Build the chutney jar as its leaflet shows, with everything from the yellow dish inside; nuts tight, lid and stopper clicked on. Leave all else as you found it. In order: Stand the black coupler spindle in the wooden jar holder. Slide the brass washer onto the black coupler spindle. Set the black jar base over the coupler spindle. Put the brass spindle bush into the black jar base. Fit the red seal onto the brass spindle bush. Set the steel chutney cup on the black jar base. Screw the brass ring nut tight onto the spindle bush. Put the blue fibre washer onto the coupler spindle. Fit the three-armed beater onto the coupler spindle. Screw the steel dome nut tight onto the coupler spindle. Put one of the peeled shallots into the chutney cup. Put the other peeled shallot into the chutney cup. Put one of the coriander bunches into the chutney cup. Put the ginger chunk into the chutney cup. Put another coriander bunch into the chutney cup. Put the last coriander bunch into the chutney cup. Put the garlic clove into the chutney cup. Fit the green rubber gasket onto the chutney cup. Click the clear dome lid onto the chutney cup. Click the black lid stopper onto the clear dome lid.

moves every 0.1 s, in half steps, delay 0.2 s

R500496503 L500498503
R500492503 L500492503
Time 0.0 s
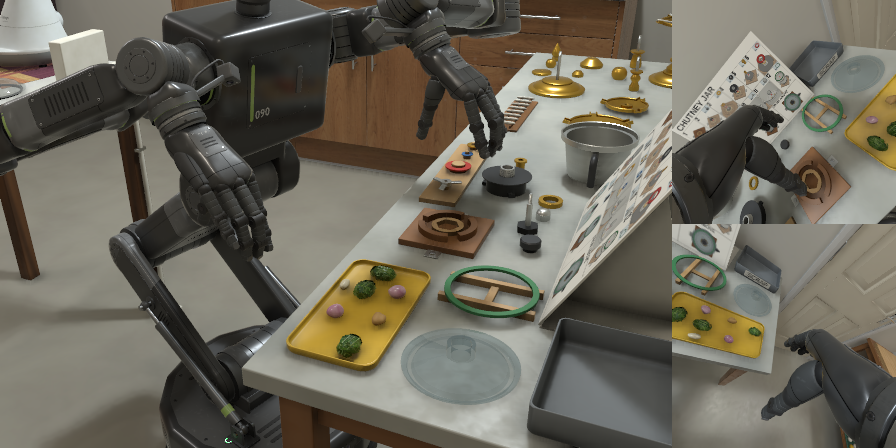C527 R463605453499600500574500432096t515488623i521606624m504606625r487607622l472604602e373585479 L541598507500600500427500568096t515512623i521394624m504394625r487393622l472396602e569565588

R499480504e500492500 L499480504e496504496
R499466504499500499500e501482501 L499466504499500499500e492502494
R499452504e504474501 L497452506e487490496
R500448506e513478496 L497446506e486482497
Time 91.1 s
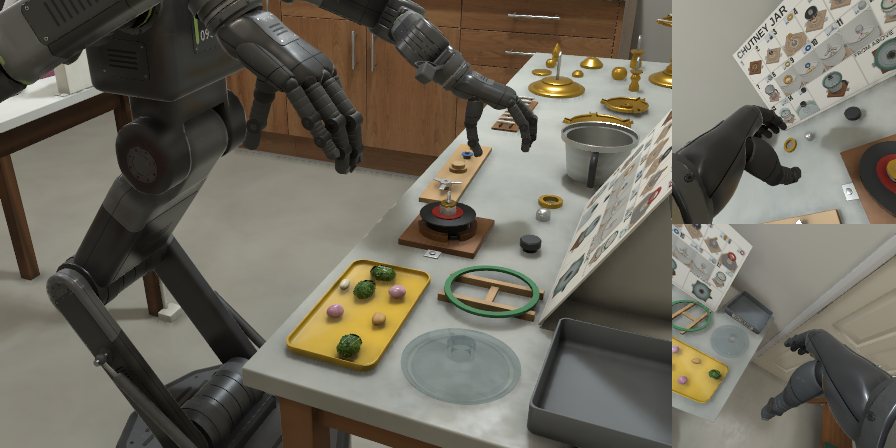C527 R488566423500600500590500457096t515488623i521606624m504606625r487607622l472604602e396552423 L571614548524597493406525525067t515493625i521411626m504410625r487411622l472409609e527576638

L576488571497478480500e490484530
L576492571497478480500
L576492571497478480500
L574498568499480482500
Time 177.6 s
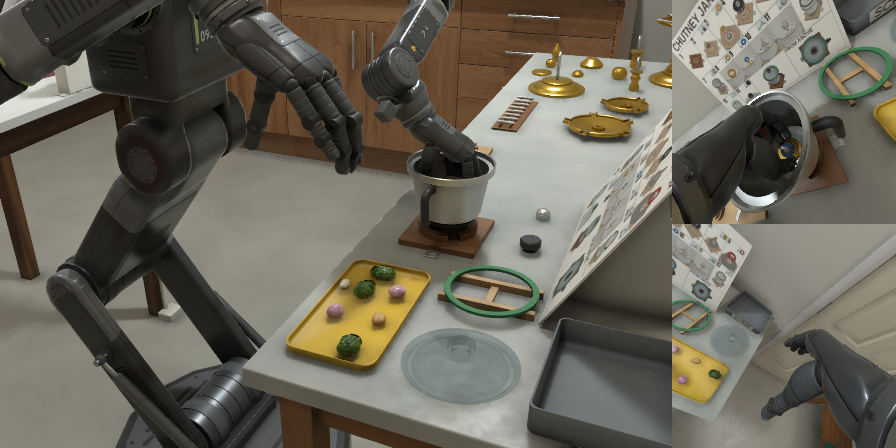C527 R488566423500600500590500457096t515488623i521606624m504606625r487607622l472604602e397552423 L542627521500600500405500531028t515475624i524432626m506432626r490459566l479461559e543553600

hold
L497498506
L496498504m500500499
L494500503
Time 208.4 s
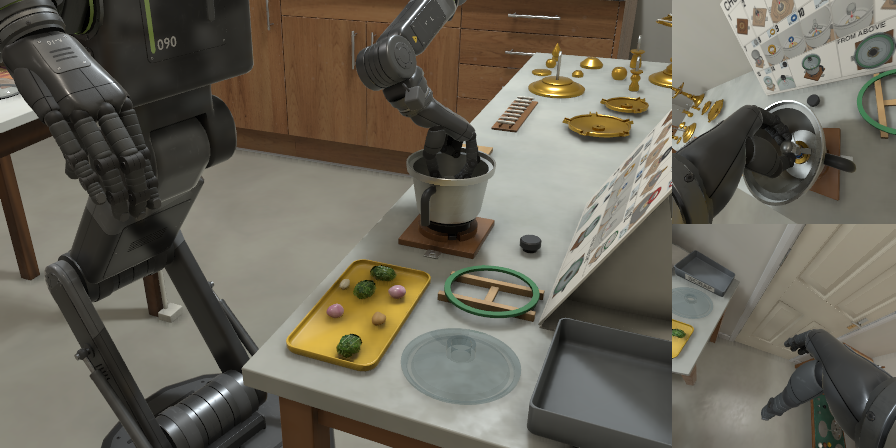C527 R444566403500600500576500435096t515488623i521606624m504606625r487607622l472604602e356552427 L543620522500600500401500484018t515470624i524437625m507437625r490457555l478458551e547548587

L501508501
hold
hold
L499498501
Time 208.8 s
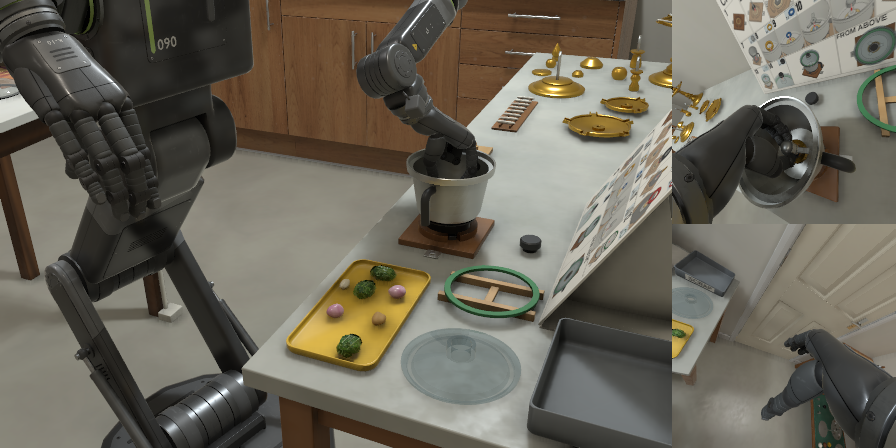C527 R444566403500600500576500435096t515488623i521606624m504606625r487607622l472604602e356552427 L543623522500600500401500484018t515470624i524437625m507437625r490457555l478458551e547550586

hold
hold
hold
L501498501500504500500t501491498
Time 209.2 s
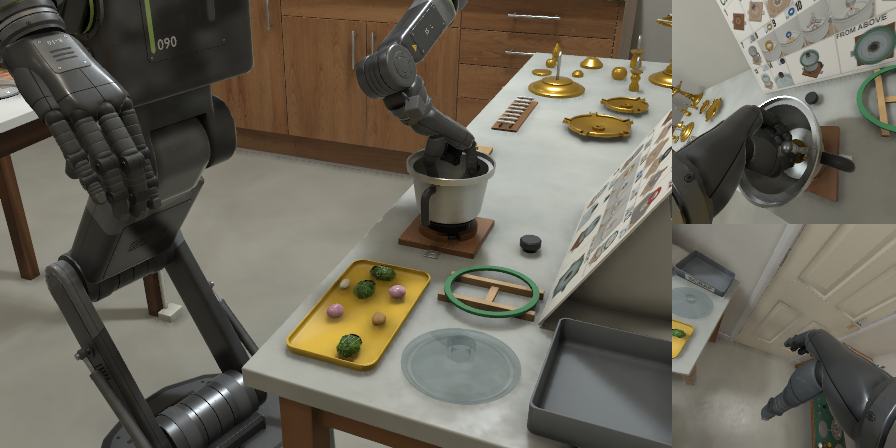C527 R444566403500600500576500435096t515488623i521606624m504606625r487607622l472604602e356552427 L543623522500600500401500484018t515470624i524437625m507437625r490457555l478458551e547550586

L501498501500508500500e500490503
L500498503500516500500i499504499
L499498501500530500500t501491498m499504499
L500500503500562500500
L500498503499592501500e490476586
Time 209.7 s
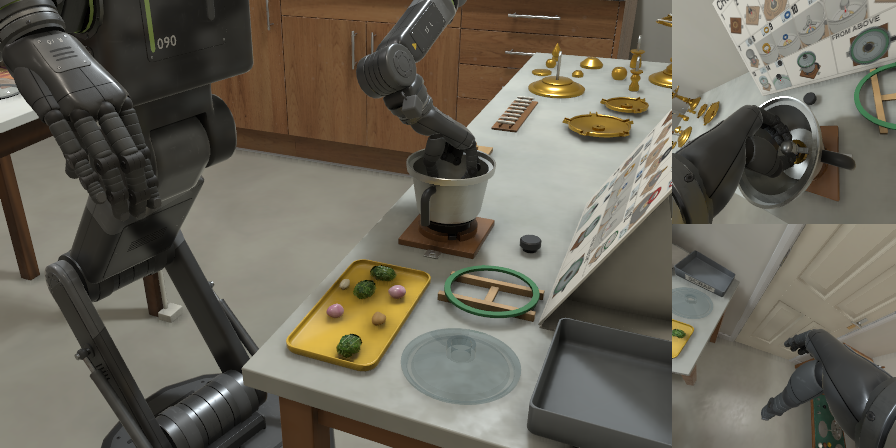C527 R444566403500600500576500435096t515488623i521606624m504606625r487607622l472604602e356552427 L543623522500600500400500492018t516469624i523437625m507437625r490457555l478458551e547548589

L501498504499610501500
L500500503499612501500t500489497i500506498m500505498
L500500503497608500500t500487496e476474581
L500500503497604500500
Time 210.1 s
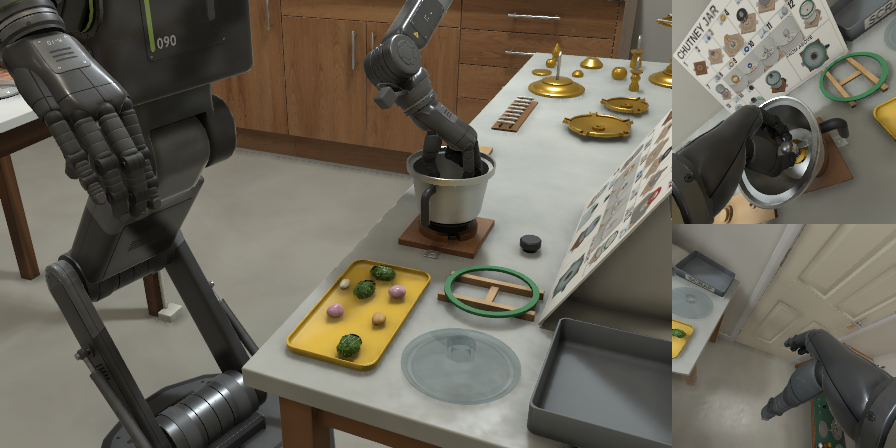C527 R444566403500600500576500435096t515488623i521606624m504606625r487607622l472604602e356551427 L543623522500600501415499552017t516469624i523437625m506437625r490457555l478458551e544544607

L501498501499584501500m500505498
L500498500499562501500
L500498500499548501500t499488496
Re500502500 L500498500499542501500t499490497e504460479
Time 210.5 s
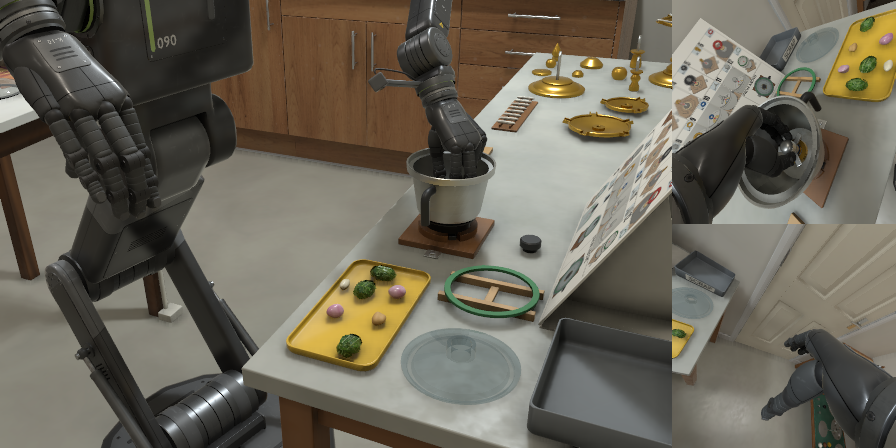C527 R444566403500600500576500435096t515488623i521606624m504606625r487607622l472604602e356552427 L543623522500600501464499593016t516469624i524437625m506437625r490457555l478458551e541538614

L500498500500542500500
L501498501500542500500e506458469
L503498500499538499500
L503498500499536499500
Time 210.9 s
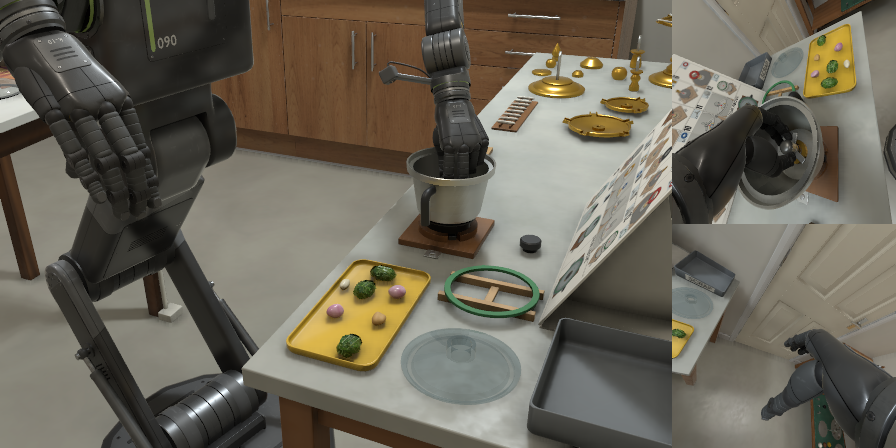C527 R444566403500600499576500435096t515488623i521606624m504606625r487607622l472604602e356552427 L542623522499600500490500599017t516469624i524437625m505437625r490457555l478458551e542531611

L500498500500538500500e501544513
L499498501500538500500t499490498i499504499m501504499
L499498501500538500500t499492498e499544510
L499498501500544500500e501544499
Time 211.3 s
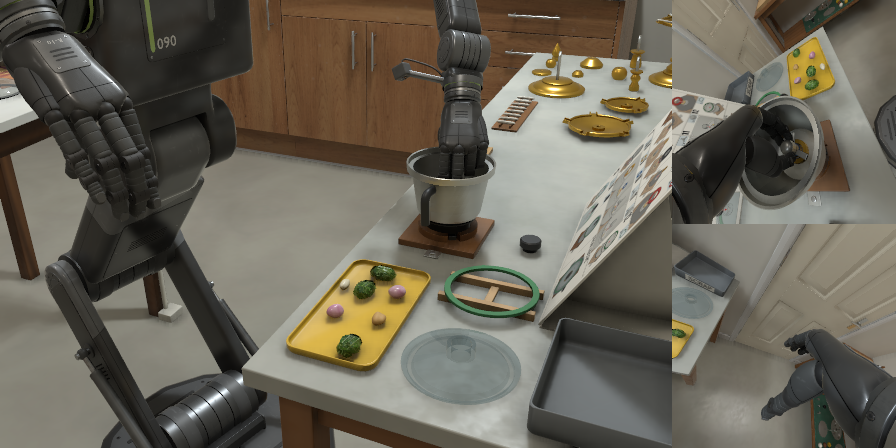C527 R444566403500600500576500435096t515488623i521606624m504606625r487607622l472604602e356552427 L543623522500600500519500598017t516469624i524437625m505437625r490457555l478458551e543535611

L500498500500566500500e506552486
L501498501500592500500t499490497i499505499
L500500500500608500500t499489497m500505498
L500498500500612500500t500488496i499506498m500506497
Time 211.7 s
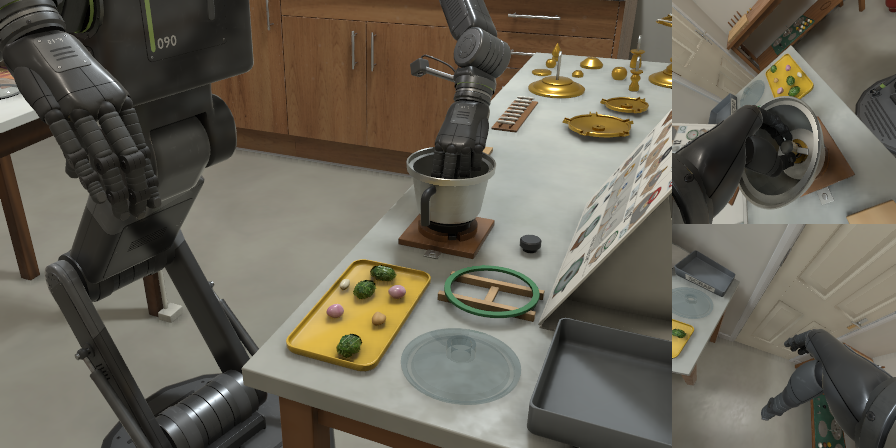C527 R444566403500600499576500435096t515488623i521606624m504606625r487607622l472604602e356552427 L543623522500600500555500583017t516469624i524437625m506437625r490457555l478458551e544544607

L499498499500614500500t500487496e516512400
L500498500500614500500
L500498500500616500500e504498397
L500498500500614497500
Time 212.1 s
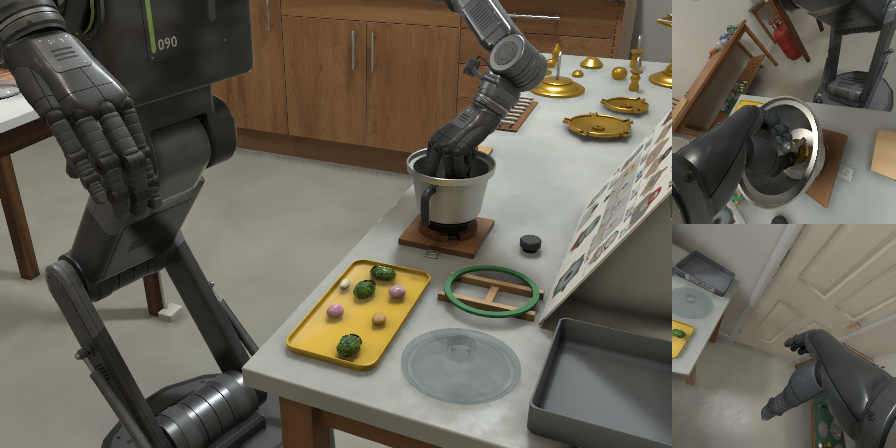C527 R445566403499600500576500435096t515488623i521606624m504606625r487607622l472604602e356552427 L543623522500600499598500521017t516469624i524437625m507437625r490457555l478458551e547548589

L500498500500614497500e496482411
L500498500500614497500
L501498501500616497500e492478435
L500498503501608496500
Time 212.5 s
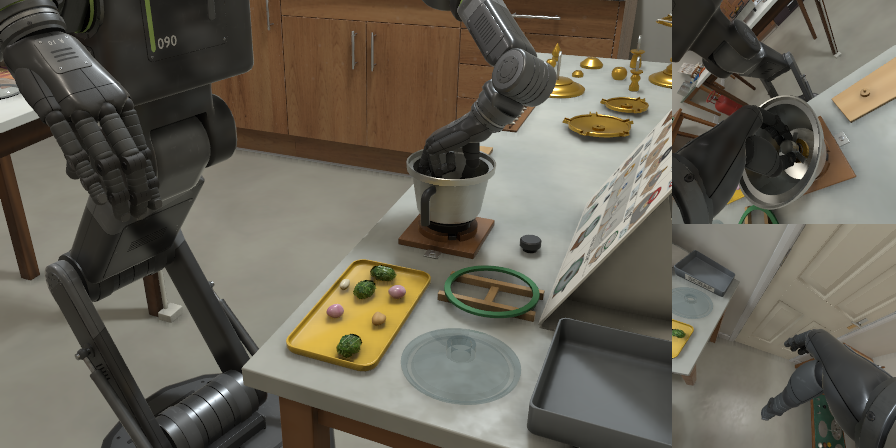C527 R444566403499600500576500435096t515488623i521606624m504606625r487607622l472604602e356552427 L543623522499600499584500445017t516469624i524437625m507437625r490457555l478458551e546546572

L500496503501572496500
hold
L503498503
hold
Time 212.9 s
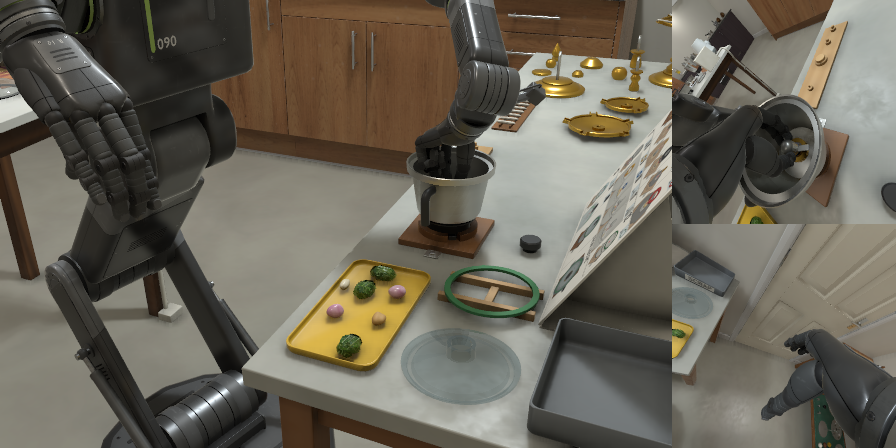C527 R444566403500600500576500435096t515488623i521606624m504606625r487607622l472604602e356552427 L543623522499600499537500407017t516469624i524437625m507437625r490457555l478458551e545544566

hold
hold
L500498503500498500500t500494498i499503499m500503499
L500498503500492500500t500501500i500501500m500501500
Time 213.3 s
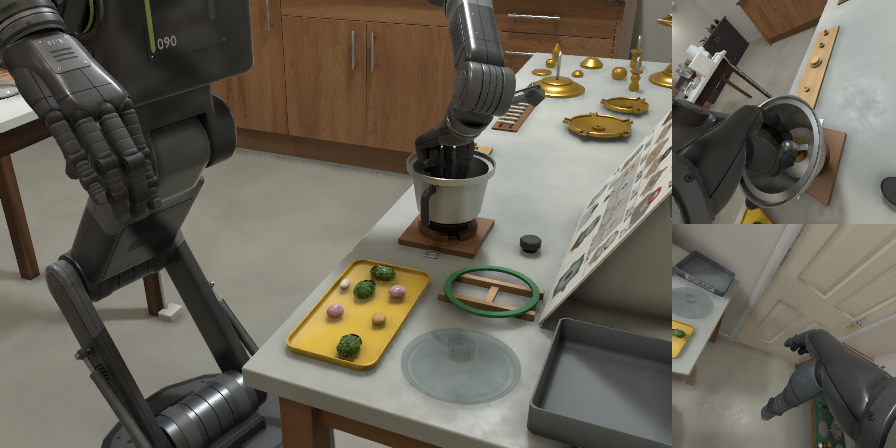C527 R444566403500600500576500435096t515488623i521606624m504606625r487607622l472604602e356552427 L543623522500600500537500407017t516469624i524437625m507437625r490457555l478458551e545544566

L500498503500482500500i500499500m500499500
L500498503500470500500t500501500i500498500m500498500
L500498503500438500500t500501500i500497500m500497500e504506521
L503498503499404499500t500502500
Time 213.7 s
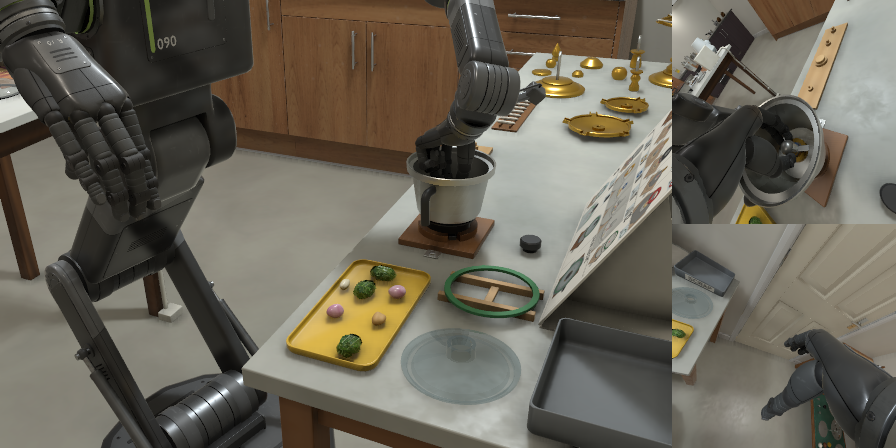C527 R444566403500600500576500435096t515488623i521606624m504606625r487607622l472604602e356552427 L543623522500600500545500411020t516471624i524436625m507436625r490457555l478458551e545544566

L503498503499386499500m500499500e508506562
L501498504499380501500
L499498504499382501500e506502585
L499500504499380501500r500500501
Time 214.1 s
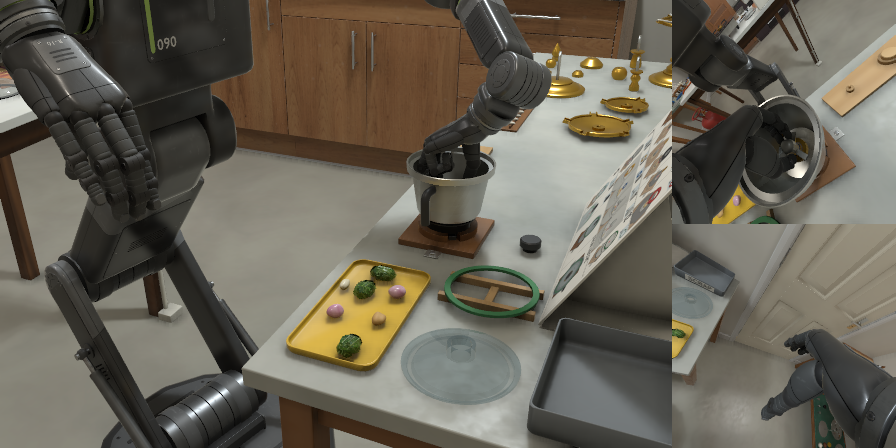C527 R444566403500600500576500435096t515488623i521606624m504606625r487607622l472604602e356552427 L543623522501600500594499466024t516473624i524433625m507434625r490457555l478458551e547546577

L499498504499382499500t500501500r500501504l500501503
L499498504499382499500m500499500r500501503e487490609
L499498504497382500500i499499500r500502506l501502506
L499498501497384500500r500501504l500501503e479476592
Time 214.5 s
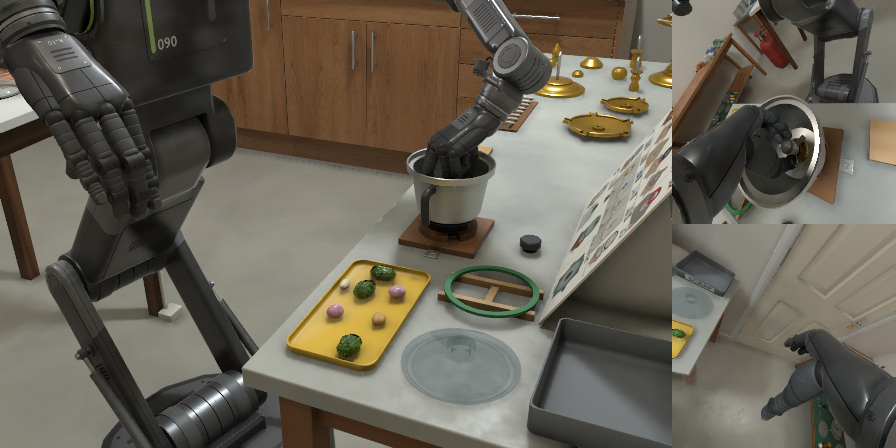C527 R444566403500600500576500435096t515488623i521606624m504606625r487607622l472604602e356552427 L543623522501600501589499546025t515473624i524434625m507434625r490458558l478459553e546546597

L499498501497404500500r500500504
L497496500497424500500r500500503l500500502e487468541
L499498501500436500500
L497498500500438500500r500500502
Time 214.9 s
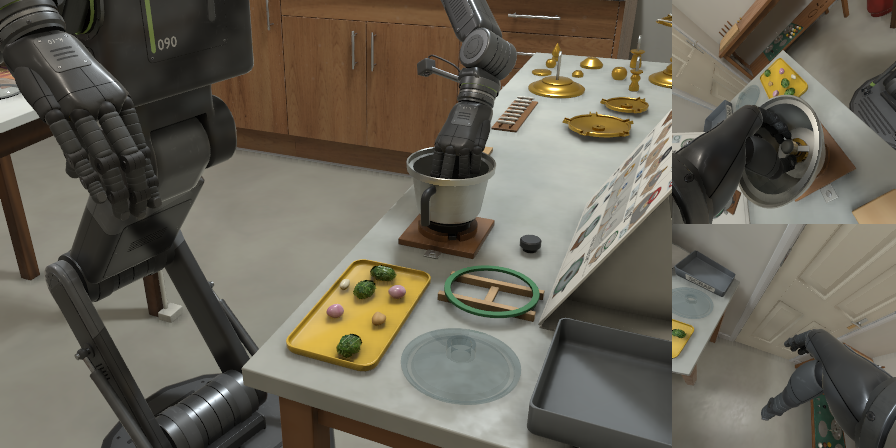C527 R444566403500600500576500435096t515488623i521606624m504606625r487607622l472604602e356552427 L543623522500600501539499592026t515473624i523433625m507433625r490459563l478460556e543541611

Re500498500 L497498500499444501500r500500502l500500502e493488516
L496498501499448501500
L499500501500448500500r500501501
L500498500500448500500l501501501
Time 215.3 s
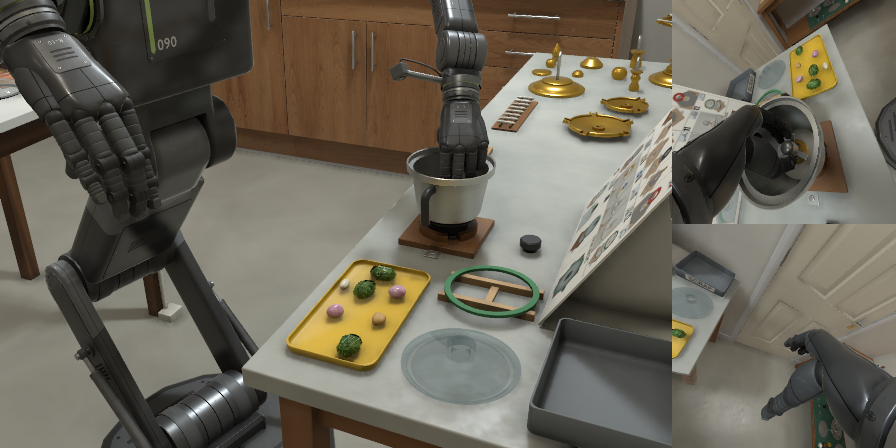C527 R444566403500600500576500435096t515488623i521606624m504606625r487607622l472604602e356552427 L543623522500600501500499600026t515473624i523433625m507433625r490459566l478460559e541537614

L500498500500442500500
L501498501500430500500
L501498499499422499500
L501498499499410499500
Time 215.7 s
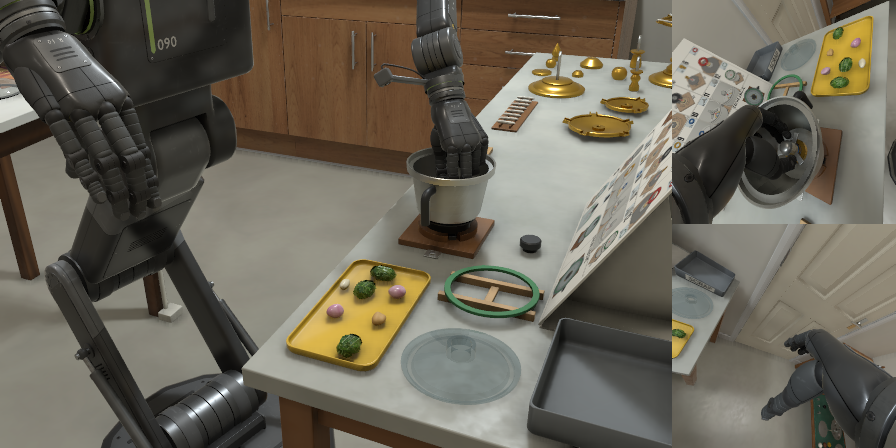C527 R444566403500600500576500435096t515488623i521606624m504606625r487607622l472604602e356552427 L542623522499600501460499592026t515473624i523433625m507433625r490460566l479461560e541542616

L500498497501396499500e523530432
L500500497501386499500
L500500497501382499500e524530388
L500500500500382500500
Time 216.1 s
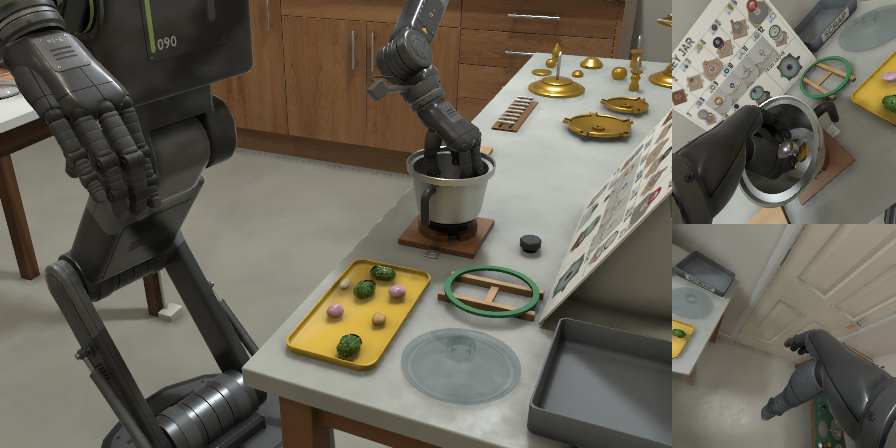C527 R444566403500600499576500435096t515488623i521606624m504606625r487607622l472604602e356552427 L543623522499600500411500545026t515473624i523433625m507433625r490460566l479461560e544549605

L500498500503382500500e508530393
L497500500503408500500
L497500500503456500500
hold
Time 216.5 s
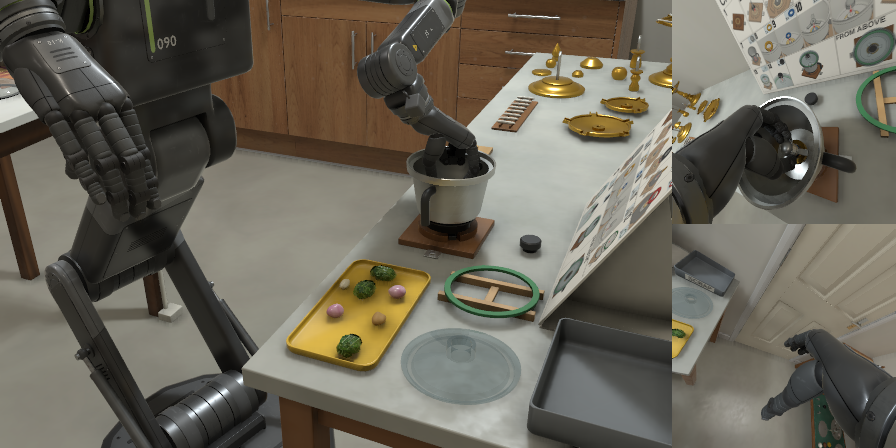C527 R444566403499600500576500435096t515488623i521606624m504606625r487607622l472604602e356552427 L543623521500600499404500470026t515473624i523433625m507433625r490460566l479461560e546555585

hold
hold
Lt500497500i500502500m500503500
Lt500496500i500504500m500504500
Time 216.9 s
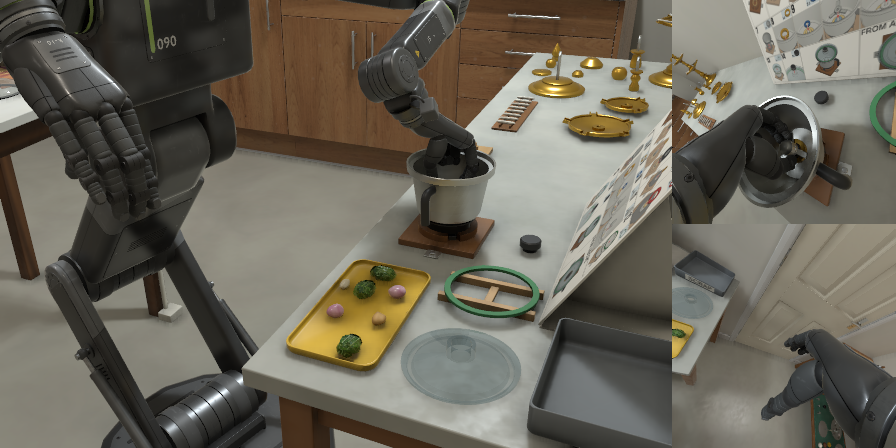C527 R444566403500600500576500435096t515488623i521606624m504606625r487607622l472604602e356552427 L543623522500600500406500466026t515473624i523433625m507433625r490460566l479461560e546556584

L501498501500504500500m500504500
L500498503500508500500t499496500i500504500m499500500
L500498503500516500500t500498500i500499500m500501500
L500500503500530500500t500493498i500502499m500504499r500500498l500499498
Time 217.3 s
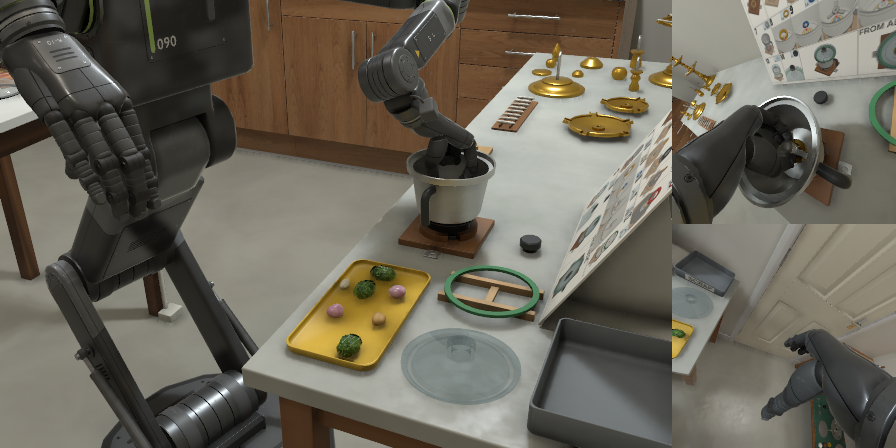C527 R444566403500600500576500435096t515488623i521606624m504606625r487607622l472604602e356552427 L543623522500600500405500468020t515471624i524436625m506435625r490460566l479461560e546555584

L500500503500562500500t501489497i499504499m500507498r500500497l501500497e501476549
L500500503499596501500t500494498i499503499m500504498
L501498504499614501500t500494498i499503499r500500497l501500497
L500498506499618501500t499492498i500503499m500504499r500500497e479468609
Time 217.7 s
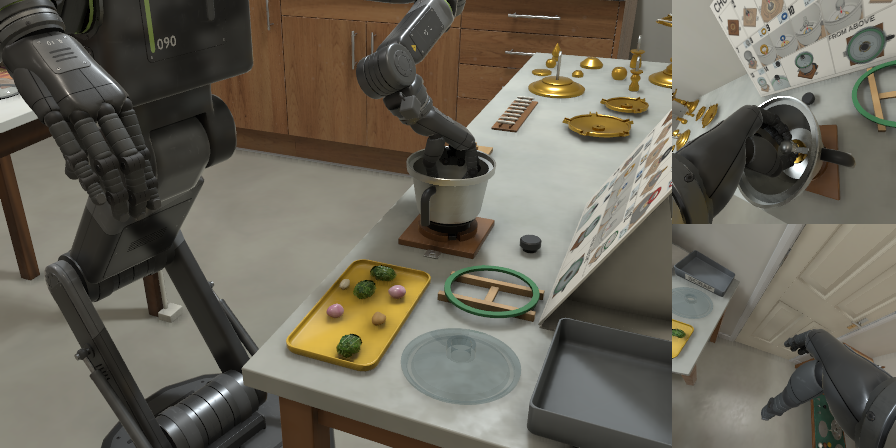C527 R444566403500600500576500435096t515488623i521606624m504606625r487607622l472604602e356552427 L543623522499600500400499508018t516469624i523436625m506436625r491460564l479461557e546551594

L499498504499620499500t499490497i500504499m500504499l500500497
L500498503497616500500t499489497i500505499m500505498r500500497l500500498e476460578
L501498501499598501500i499505499m500506498l500500498
L501498501499578501500r499500497l500499498
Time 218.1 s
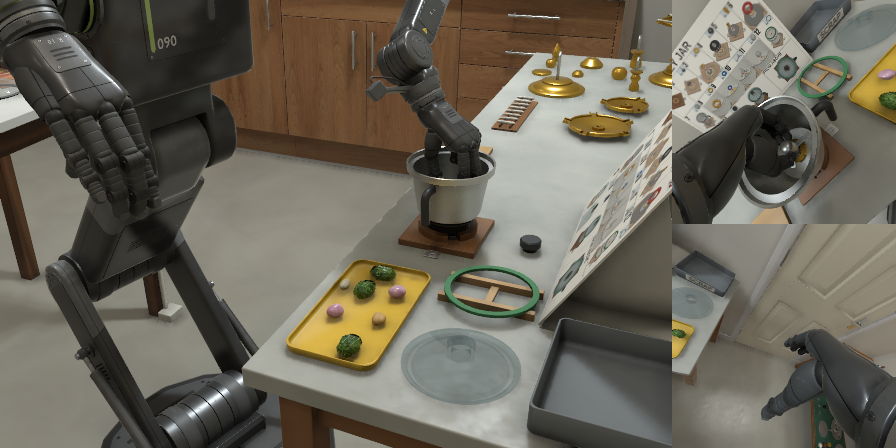C527 R444566403500600500576500435096t515488623i521606624m504606625r487607622l472604602e356552427 L542623522500600501438499579017t516468624i524436625m506436625r491460561l479461554e542545613

L500498500499566501500r499499498
Re500500500 L500498500499562501500e503460489
L503498500499556501500r500499499l500499499
L503498500499550499500e506486489
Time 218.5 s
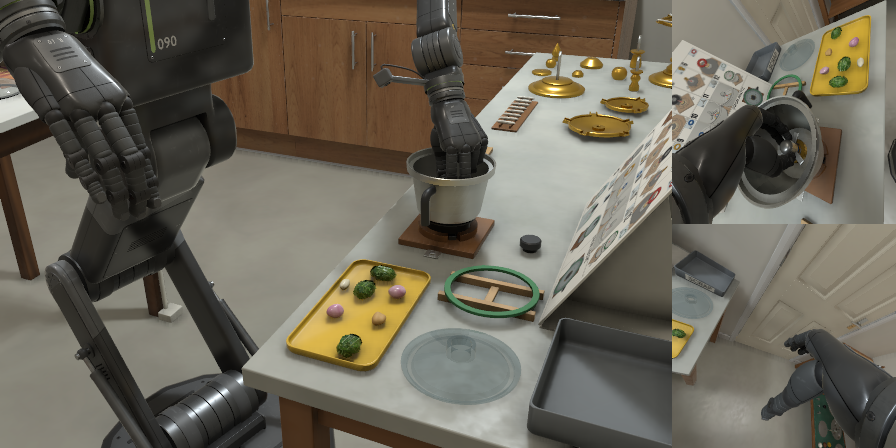C527 R444566403500600500576500435096t515488623i521606624m504606625r487607622l472604602e356552427 L542623522499600501484499599017t516469624i523437625m506436625r490460558l479460552e541538615

L503498500499546499500
L500500503500546500500r500499499l500499499e500530503
L500500503500554500500e501540499
L500500503500570500500
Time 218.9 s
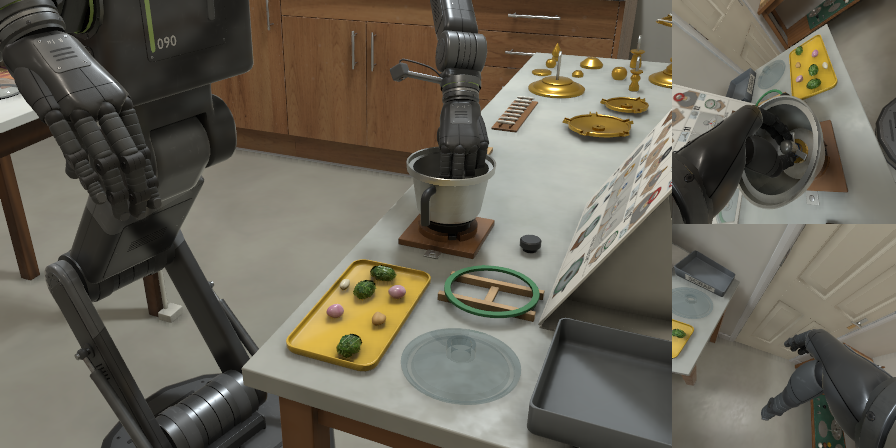C527 R444566403500600499576500435096t515488623i521606624m504606625r487607622l472604602e356552427 L543623522500600500517500599017t516469624i523437625m506436625r490459557l478459551e542538613

L500498500500582500500r500498499
L499498499500596500500
L499498499500608500500
L500498500499616501500e520516404
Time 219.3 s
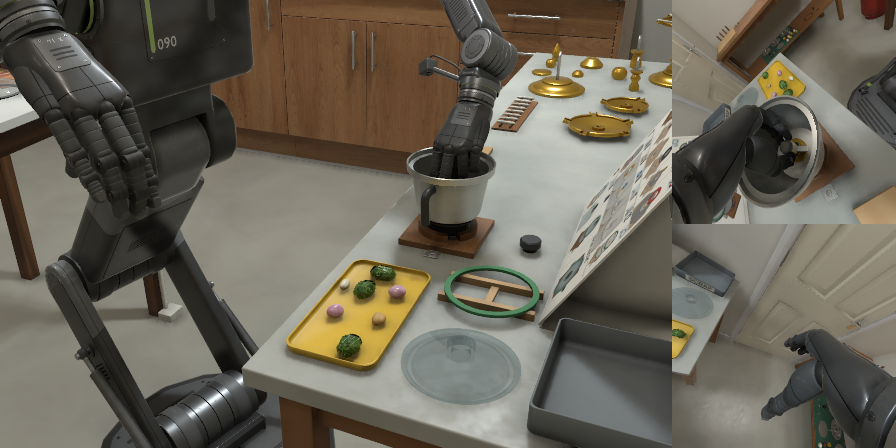C527 R444566403500600499576500435096t515488623i521606624m504606625r487607622l472604602e356552427 L543623522501600500566499575017t516469624i523437625m506436625r490457556l478458551e544545607

L501498499500618500500
L501498499501618499500e510502388
L499500499501620499500
L500498500501620499500e497494401
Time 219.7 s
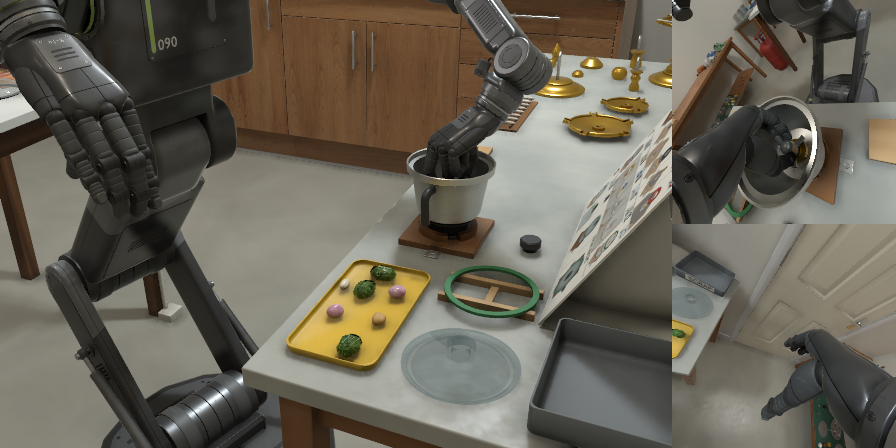C527 R445566403499600499576500435096t515488623i521606624m504606625r487607622l472604602e356552427 L543623522500600499600500504017t516469624i523437625m506436625r490457556l478458551e547548587

L499498501501620499500t498489497
L501498501500618497500e492486432
L500500503500618497500
L501498501500592497500
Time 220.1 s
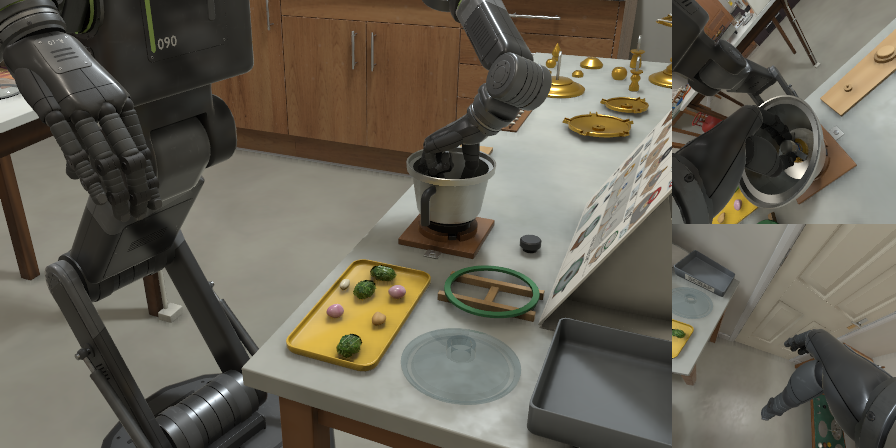C527 R445566403499600500576500435096t515488623i521606624m504606625r487607622l472604602e356552427 L543623522499600499571500430017t516469624i523437625m506436625r490457556l478458551e546547571

L501498501501546499500
hold
L500500503500502497500
hold
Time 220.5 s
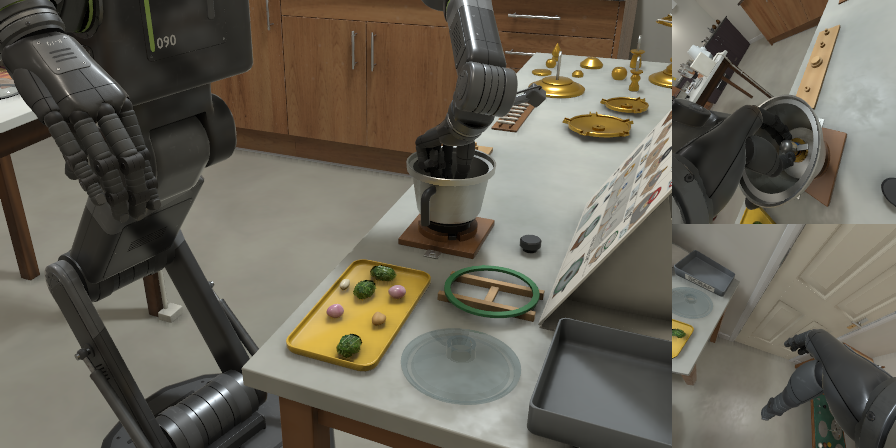C527 R444566403500600500576500435096t515488623i521606624m504606625r487607622l472604602e356551427 L543623522499600500537500407017t516469624i523437625m506436625r490457556l478458551e545546566

L500498503
Lt499492498i500503499m500504498
L500498503500496500500t500498500i500501500m500501500
L500498503500490500500t500501500i500499500m500499500
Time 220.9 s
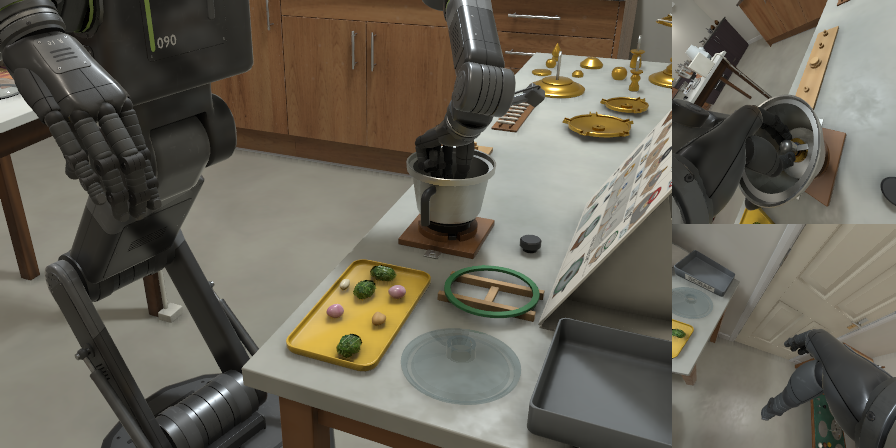C527 R444566403500600500576500435096t515488623i521606624m504606625r487607622l472604602e356551427 L543623522500600500536500407017t515469624i524437625m506436625r490457556l478458551e545545566

L500500503500482500500t500501500i500498500m500499500e501500504
L500500503500466500500t500502500i500498500m500498500
L501500504500432500500t500502500i500498500m500498500e504506524
L501498504497402500500
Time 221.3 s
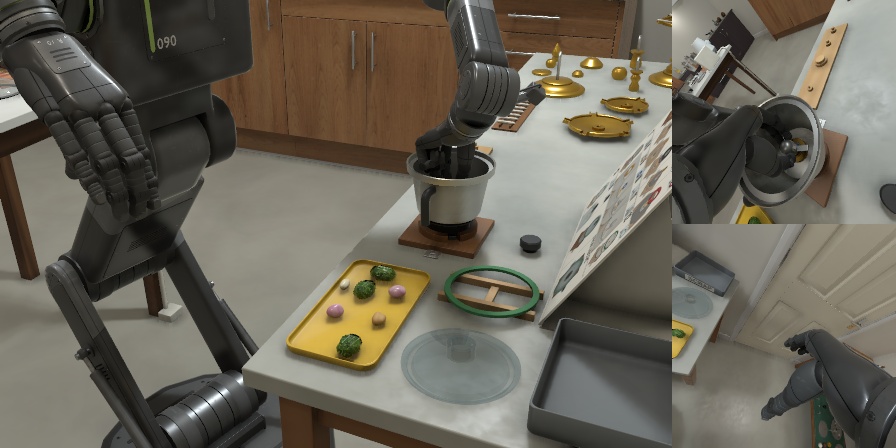C527 R444566403499600500576500435096t515488623i521606624m504606625r487607622l472604602e356552427 L543623522500600500548500413021t515471624i524434625m506435625r490457556l478458551e546546567

L501498504499386499500e508508562
L501498504500382500500t500501500m500499500r500502502l500501502
L500498503499382501500t500501500r500501504l500501503e504502586
L499498504499382501500r500503505l501503504
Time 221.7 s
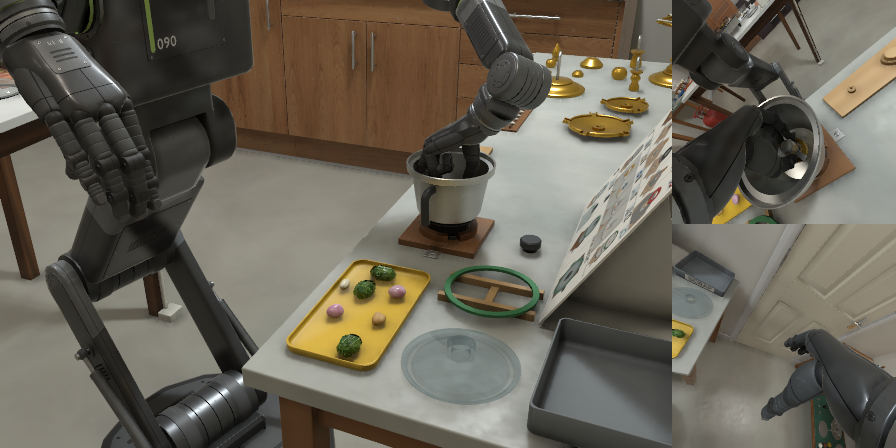C527 R444566403499600500576500435096t515488623i521606624m504606625r487607622l472604602e356552427 L543623522501600501595500468024t515472624i524433625m506433625r490457556l478458551e547548578

L499498504497380500500t500501500i500499500r500501506l501501505
L499498504499382499500e486492610
L499498504499382499500r500500504l500500503
L499496501497386500500e479476589
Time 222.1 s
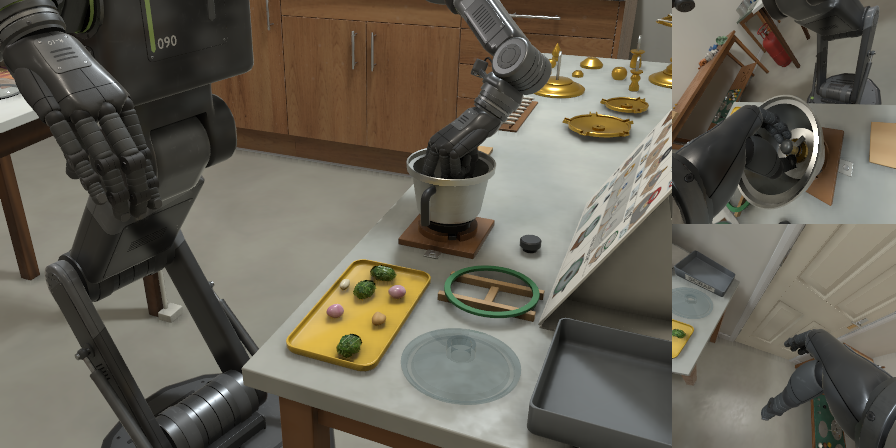C527 R444566403500600500576500435096t515488623i521606624m504606625r487607622l472604602e356552427 L543623522501600501588499548026t515473624i524433625m506432625r490460563l479460557e546547599

L497496500497404500500r500500502l500500502
L497496500497424500500e487468541
L497498500500434500500l500500501
L499498501500438500500
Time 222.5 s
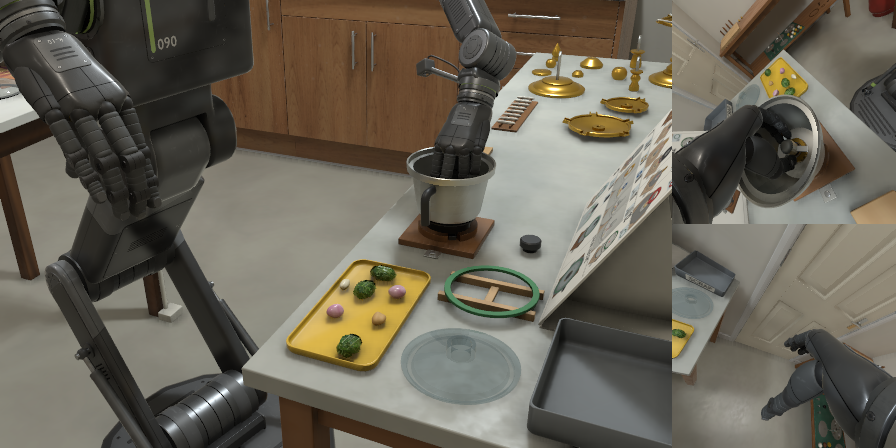C527 R444566403500600500576500435096t515488623i521606624m504606625r487607622l472604602e356552427 L543623522500600501537499593026t515473624i524432625m506432625r490460565l479461559e542542612

L497498500500442500500e492496520
L497498500499444501500
L499500501500444500500
L500498500499442499500
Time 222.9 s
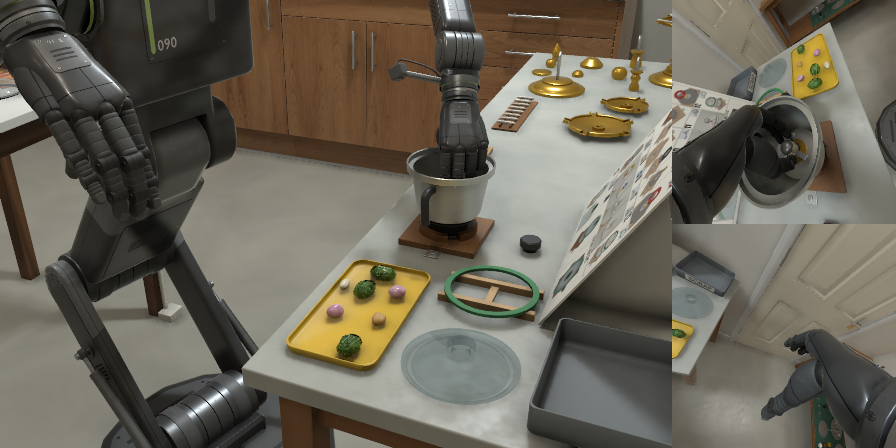C527 R444566403499600500576500435096t515488623i521606624m504606625r487607622l472604602e356553426 L542623522499600501497499600026t515473624i524432625m506432625r490460566l478461559e541540616

L500500500500434500500
L501500499500426500500
L501498499500418500500
L501498499499404499500e517526449
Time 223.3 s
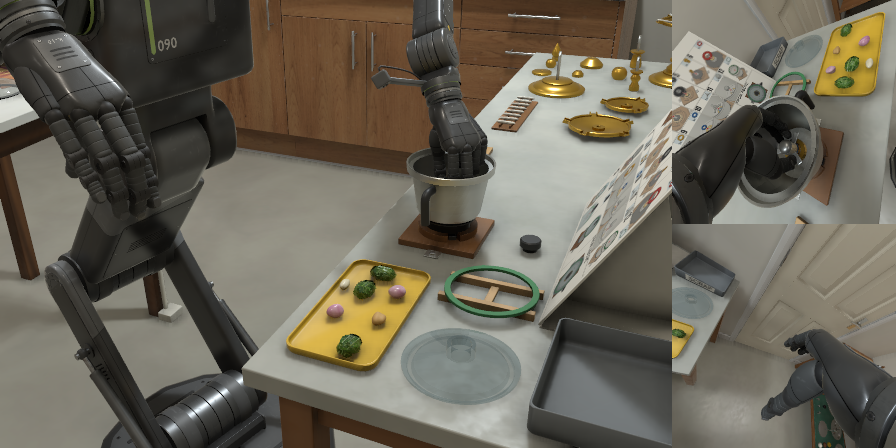C527 R444566403500600500576500435096t515488623i521606624m504606625r487607622l472604602e356553426 L542623522499600501454499589026t515473624i524432625m506432625r490460566l478461559e541545617

L500498497500390497500
L501498496501382499500
L500500497501380501500e520536384
L500500500503380500500
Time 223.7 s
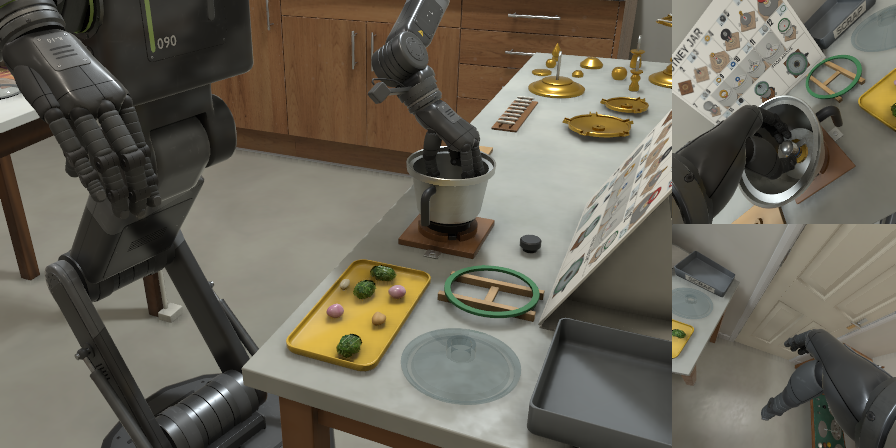C527 R444566403500600499576500435096t515488623i521606624m504606625r487607622l472604602e356552427 L543623522499600499407500536026t515473624i524432625m506432625r490460566l478461559e544551603

L499500501503392500500
L499500501503432500500
hold
hold
